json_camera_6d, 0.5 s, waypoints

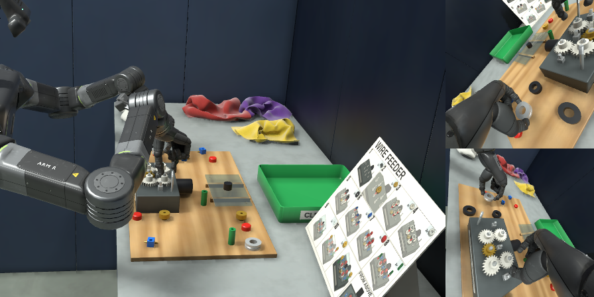R -143 49 1576, -8 93 37, 58 -26 77, 19, tips 15 23 125, 15 71 126, 6 44 75, -10 40 65, -22 40 59. L -193 -1 1837, -7 92 37, -97 -16 19, 20, tips 15 -22 124, 15 -69 125, 7 -44 65, -10 -41 57, -21 -40 52. Base. Camera 762, 8 -92 -38
{"right": {"position": [-0.143, 0.049, 1.576], "rotation": [-0.810, -0.274, 0.518, 0.581, -0.262, 0.770], "gripper": 0.019, "thumb": [0.015, 0.023, 0.125], "index": [0.015, 0.071, 0.126], "middle": [0.006, 0.044, 0.075], "ring": [-0.010, 0.040, 0.065], "little": [-0.022, 0.040, 0.059]}, "left": {"position": [-0.193, -0.001, 1.837], "rotation": [-0.235, 0.349, -0.907, -0.969, -0.155, 0.191], "gripper": 0.020, "thumb": [0.015, -0.022, 0.124], "index": [0.015, -0.069, 0.125], "middle": [0.007, -0.044, 0.065], "ring": [-0.010, -0.041, 0.057], "little": [-0.021, -0.040, 0.052]}, "base": [0.000, 0.000, 0.000]}

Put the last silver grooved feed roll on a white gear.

{"right": {"position": [-0.057, 0.043, 1.495], "rotation": [-0.749, -0.305, 0.589, 0.658, -0.235, 0.715], "gripper": 0.032, "thumb": [0.014, 0.015, 0.124], "index": [0.015, 0.079, 0.126], "middle": [0.006, 0.044, 0.074], "ring": [-0.010, 0.040, 0.066], "little": [-0.021, 0.039, 0.060]}, "left": {"position": [-0.191, -0.057, 1.736], "rotation": [-0.298, 0.336, -0.893, -0.952, -0.176, 0.251], "gripper": 0.005, "thumb": [0.016, -0.039, 0.120], "index": [0.017, -0.051, 0.120], "middle": [0.007, -0.045, 0.063], "ring": [-0.010, -0.043, 0.056], "little": [-0.022, -0.041, 0.051]}, "base": [0.000, 0.000, 0.000]}
